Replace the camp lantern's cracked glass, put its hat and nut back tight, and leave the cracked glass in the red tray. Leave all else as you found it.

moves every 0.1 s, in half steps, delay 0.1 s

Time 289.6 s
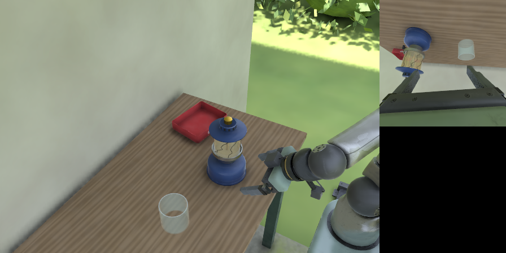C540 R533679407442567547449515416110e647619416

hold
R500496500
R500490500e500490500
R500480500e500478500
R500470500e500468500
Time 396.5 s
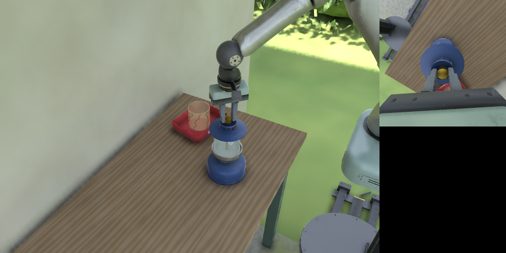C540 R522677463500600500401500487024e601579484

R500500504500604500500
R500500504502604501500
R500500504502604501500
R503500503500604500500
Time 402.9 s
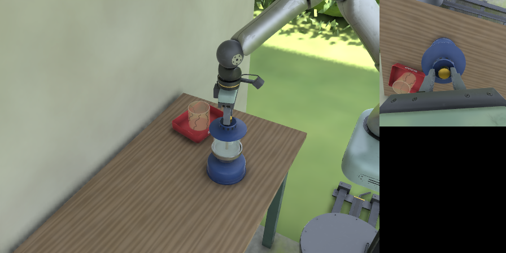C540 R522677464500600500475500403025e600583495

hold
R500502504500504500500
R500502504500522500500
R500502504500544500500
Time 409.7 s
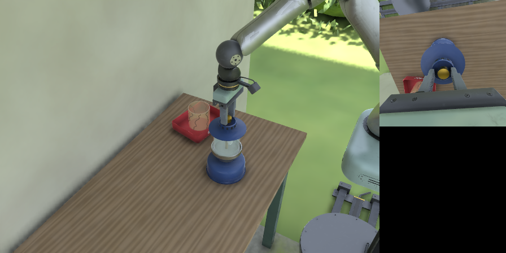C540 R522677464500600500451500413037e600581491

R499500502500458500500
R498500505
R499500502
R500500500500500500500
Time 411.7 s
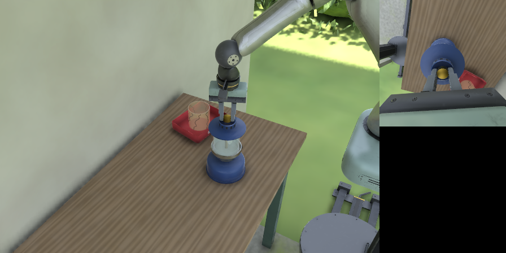C540 R522677465500600500404500526024e601578482

R501500503502602501500
R501500503500602500500
R501500503500602500500
R501500503502602501500
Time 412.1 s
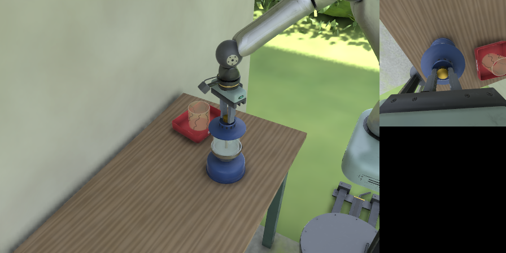C540 R522678465500600499450501587024e601576475

R501500503500602500500
R501500503501602498500
R501500503501604498500
R501500503501604498500
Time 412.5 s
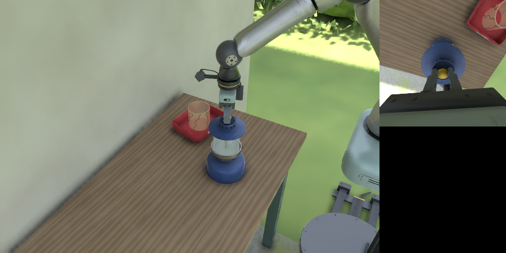C540 R522678465500600499526500597024e601576470

R501500503502602501500
R501500503503602499500
R501500503501602498500
R501500503501602498500
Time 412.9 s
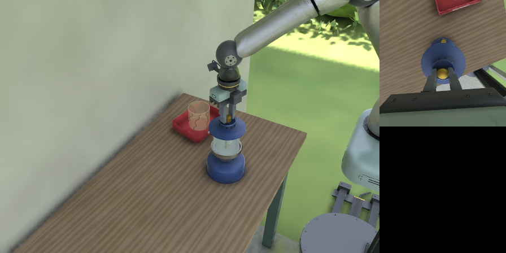C540 R522678464500600500587500550024e601575464

R501500503501602498500
R501500503501602498500
R501500503501602498500
R503500503501602498500
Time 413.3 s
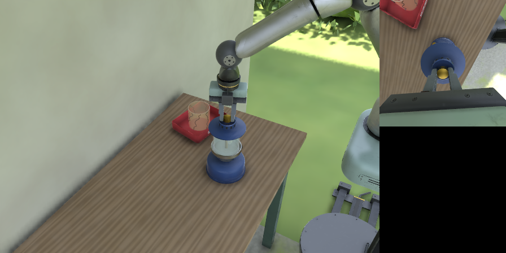C540 R522678464500600499597500475024e601576459

R503500503501598498500
R503500503501578498500
R501500503501552498500
R501500503501526498500
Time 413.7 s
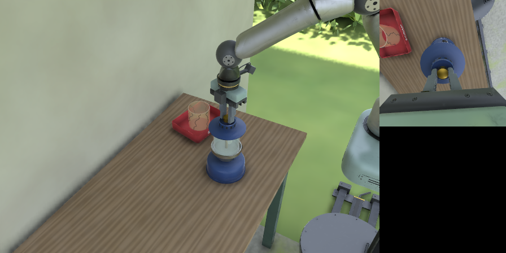C540 R522678465500600500562500421024e601576454

R504500502501508498500
R503500503
hold
R501500503501500498513
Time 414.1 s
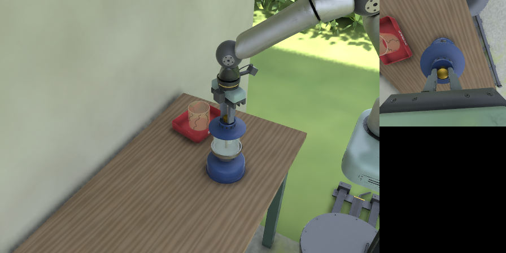C540 R522678465500600500556500417024e601576453

hold
R502500501
R501500498500498500500
R501500498500494500500
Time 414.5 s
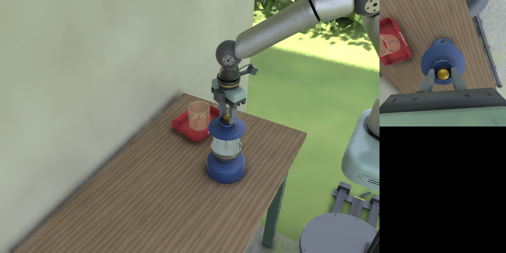C540 R522678465500600500555500417037e601577453

R500500500500468500500
R500500500500440500500
R500500500500416500500
R500500500500400500500
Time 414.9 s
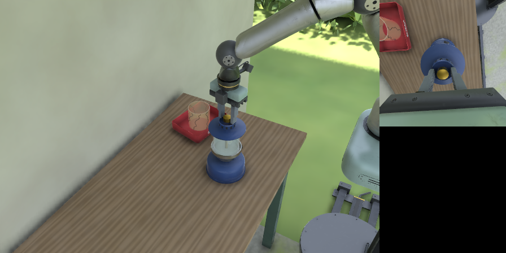C540 R522678465500600500579500439037e601576454

R499500502500394500500
R500500500500394500500
R500500500500394500500
R500500500500394500500
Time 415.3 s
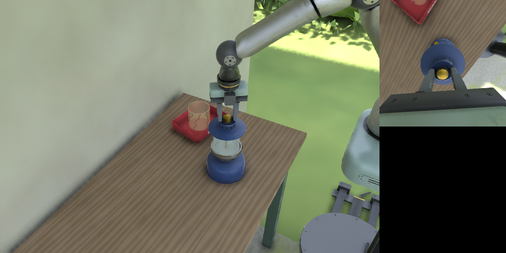C540 R522678465500600500599500514037e601576460

R500500500500394500500
R500500500500392500500
R500500500501394498500
R500502500501394498500
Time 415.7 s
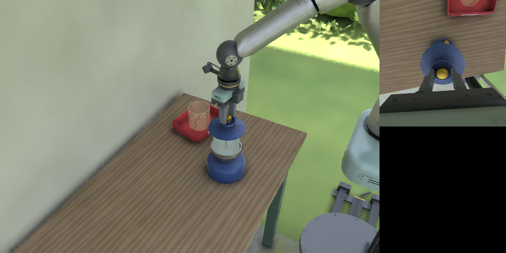C540 R522678465500600500557500582037e602575466

R500502500498394499500
R502500501498394499500
R500498500500394500500
R500500500500394500500
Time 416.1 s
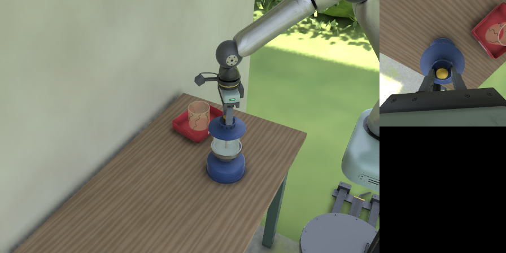C540 R522678465500600500480500598037e601576472

R500500500500392500500
R500500500500394500500
R500500500500394500500
R500500500500394500500
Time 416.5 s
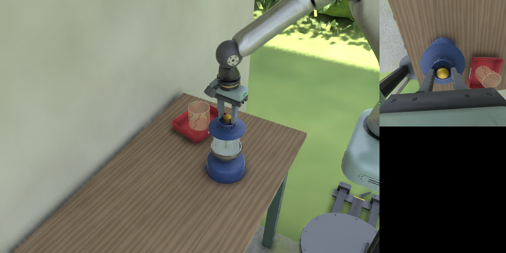C540 R522678465500600500415500552037e601577477

R500500500500394500500
R500500500498394499500e498512539
R500500500498394499500
R500500500499392502500
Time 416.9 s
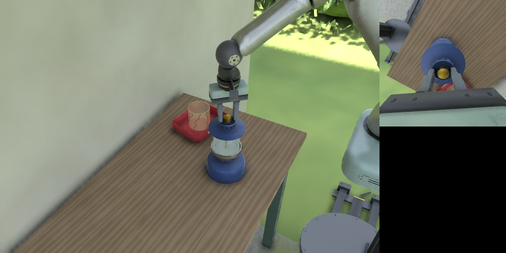C540 R522678465501600500403501474037e601579485

R501500498499392502500
R500502500500396500500
R497502501500410500500
R500500500500428500500
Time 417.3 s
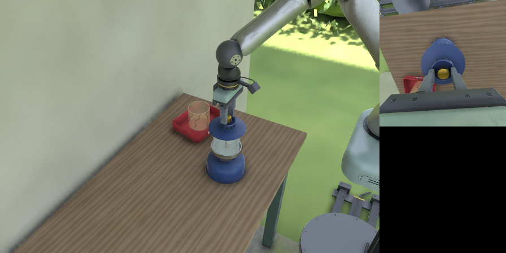C540 R522678465500600500451500413037e600582492

R501498503500458500500
R499500506500486500500
hold
hold
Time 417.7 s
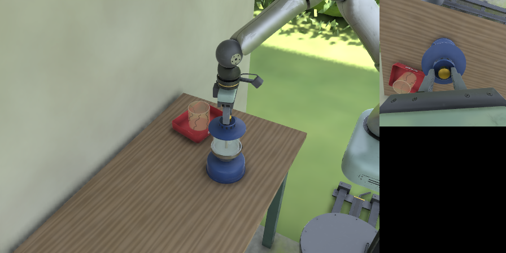C540 R522678466500600500476500403037e600583495

R500500500500500500477
hold
hold
hold
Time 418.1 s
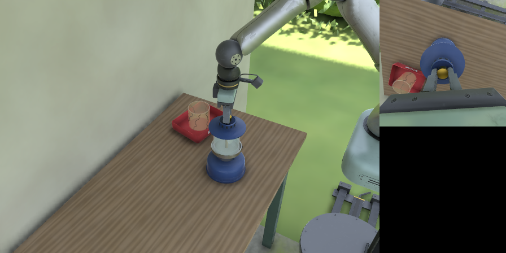C540 R522678465500600500476500403024e600583495

R500502504500504500500
R500504504500516500500
R500508504500534500500
R501508503500554500500
R500508504500574500500
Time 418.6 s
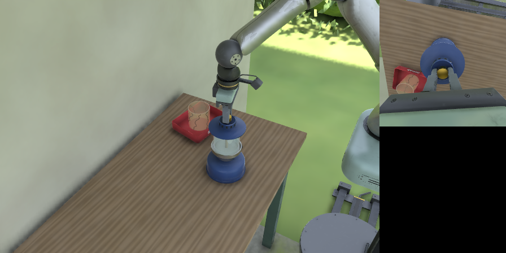C540 R522678465500600500464500407024e600583494

R502508505500590500500
R501506507500602500500
R502506505500606500500
R502506505500608500500
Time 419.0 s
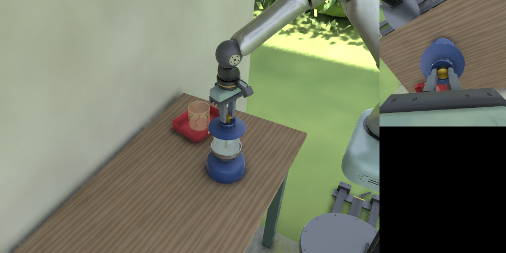C540 R522678465500600500415500447024e600580488

R500506504500608500500
R499506506501606498500
R501506507501606498500
R501506507501608498500
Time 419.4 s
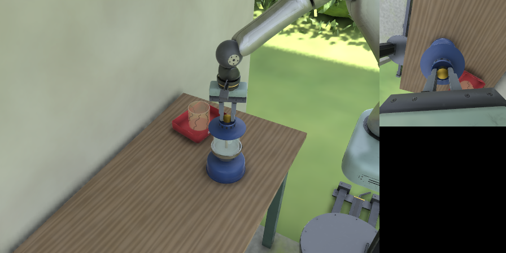C540 R522678465500600499403500524024e601578482

R500508504501608498500
R500508504501608498500
R499508506501608498500
R499506506501608498500
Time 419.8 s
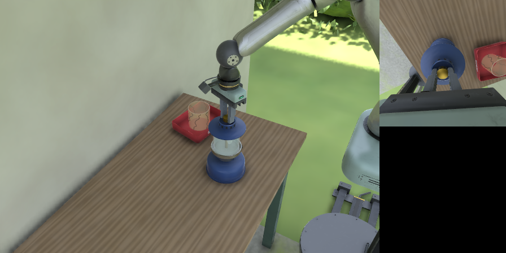C540 R522678465500600499450500586024e601576475

R499508506501608498500
R499508506501608498500
R499508506501606498500
R499508506501606498500
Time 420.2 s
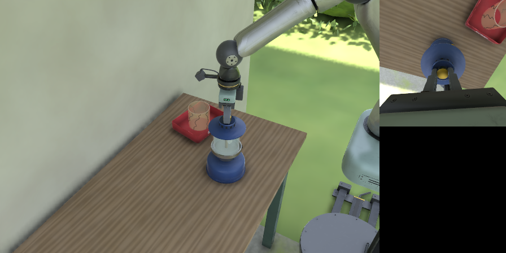C540 R522678465500600500528501596024e601576469

R500508504501608498500
R500508504501608498500
R501508507500608500500
R501508507500602500500
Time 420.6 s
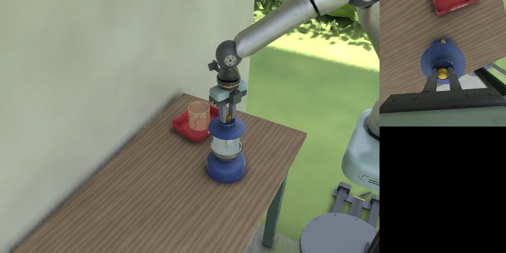C540 R522678465500600500588500547024e601576463

R499508506501582498500
R502508505501556498500
R502506501500530500500
hold
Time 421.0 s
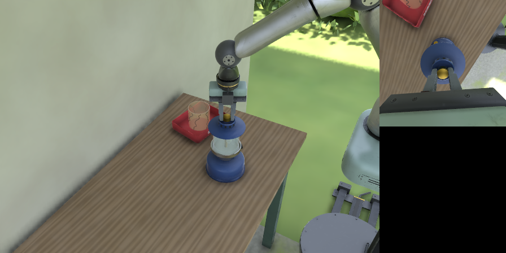C540 R522678466500600500599500489024e601576459

hold
R502504501
R502502501500504500522
R503500499
hold
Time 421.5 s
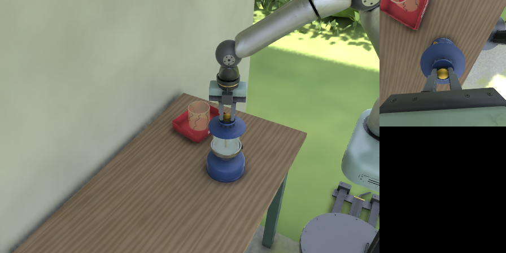C540 R522678466500600500599500485024e601576459

hold
R500498500
R500486500
R500472500
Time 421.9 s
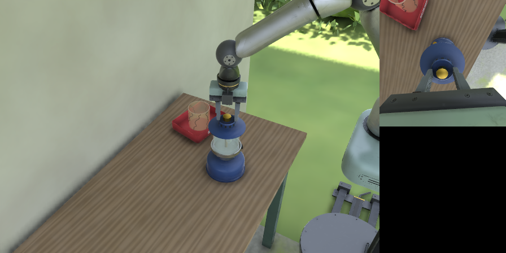C540 R522678466500600500599500484046e601576459

R504454500500496500500
R511444500500492500500
R524450500500486500500
R538464499501478498500
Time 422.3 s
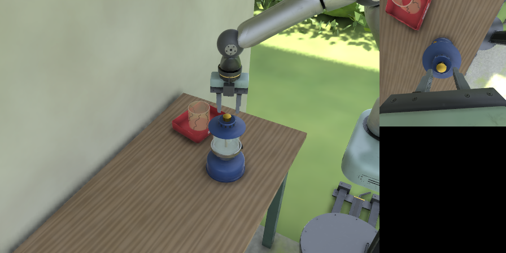C540 R523668466500600500599500487046e606573460

R548476500501472498500
R552482501500468500500
R555482500500468500500
R555484500500468500500
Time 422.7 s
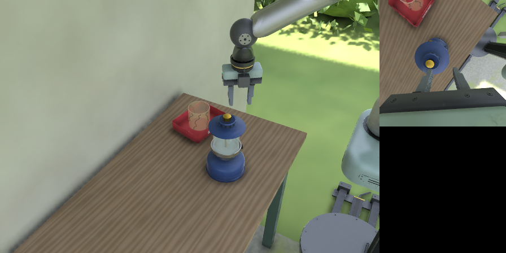C540 R533662466500600500600500507046e616567461

R550486501500468500500
R546486501500472500500
R533490499501480498500
R521494498501488498500
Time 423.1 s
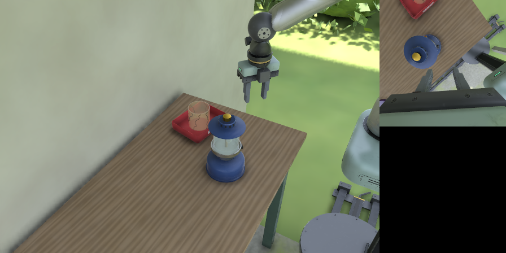C540 R544659466499600500595501530046e627563463

R509498500
hold
hold
hold
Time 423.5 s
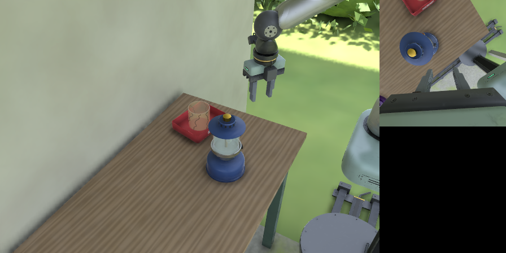C540 R547658465500600500594500535046e629562463

hold
hold
hold
hold
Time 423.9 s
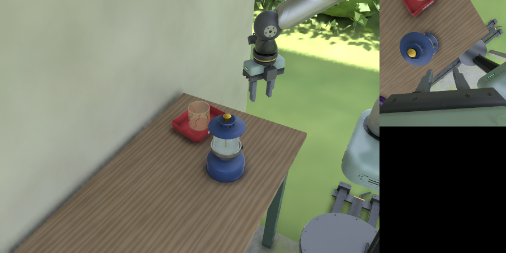C540 R547658465500600500594500535046e629562463

hold
hold
hold
hold
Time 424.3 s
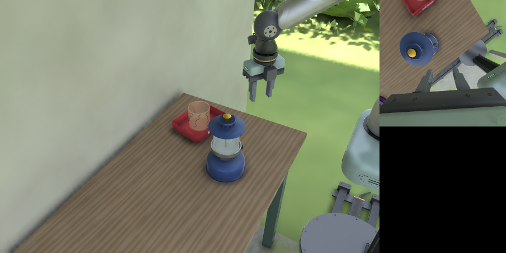C540 R547658465500600500594500535046e629562463

done
